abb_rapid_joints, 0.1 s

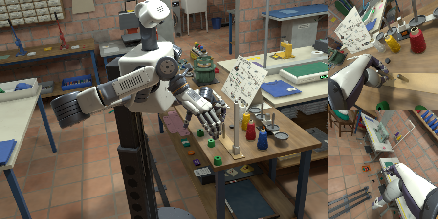R joints 65 110 -39 135 -92 78 -132, 358 -420 476, 0 -1 -100, 96 -29 0, 96, tips 15 -12 123, 21 106 124, 4 106 125, -13 107 122, -28 104 102. L joints -27 15 -5 135 -25 -94 69, 306 322 102, 0 1 -100, -49 -87 -1, 4, tips 15 -36 124, 24 -55 126, 6 -54 125, -10 -42 56, -22 -42 51. Torso joints 830. Base. Camera 549 -1262 976, -31 84 -44, 95 30 -10
T_ROB_R: MoveAbsJ [65.4,109.9,-38.7,134.6,-91.6,78.5,-132.0], vmax, fine, tool0;
T_ROB_R: g_MoveTo 96.0;
T_ROB_R: Set_thumb [15.0,-12.0,123.1];
T_ROB_R: Set_index [21.1,105.7,124.2];
T_ROB_R: Set_middle [4.0,106.3,125.3];
T_ROB_R: Set_ring [-12.5,106.7,121.6];
T_ROB_R: Set_little [-28.1,104.4,102.2];
T_ROB_L: MoveAbsJ [-27.3,14.9,-4.9,134.9,-24.9,-93.6,68.7], vmax, fine, tool0;
T_ROB_L: g_MoveTo 4.1;
T_ROB_L: Set_thumb [15.0,-35.7,124.3];
T_ROB_L: Set_index [24.4,-55.2,126.0];
T_ROB_L: Set_middle [6.5,-54.4,125.2];
T_ROB_L: Set_ring [-9.7,-41.7,56.4];
T_ROB_L: Set_little [-21.7,-41.8,51.3];
Set_torso [830.2];
Set_base [0.0,0.0,0.0];

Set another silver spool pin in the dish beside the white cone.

T_ROB_R: MoveAbsJ [65.3,109.7,-38.5,134.5,-91.6,78.6,-132.0], vmax, fine, tool0;
T_ROB_R: Set_thumb [14.9,-12.0,123.1];
T_ROB_L: MoveAbsJ [-20.1,15.2,-3.8,135.3,-22.9,-100.2,65.0], vmax, fine, tool0;
T_ROB_L: g_MoveTo 0.0;
T_ROB_L: Set_thumb [16.0,-46.7,121.1];
T_ROB_L: Set_index [22.7,-48.8,123.8];
T_ROB_L: Set_middle [6.1,-49.5,123.0];
T_ROB_L: Set_ring [-10.7,-43.7,55.4];
T_ROB_L: Set_little [-21.1,-41.4,51.5];
Set_base [-0.1,0.1,0.0];
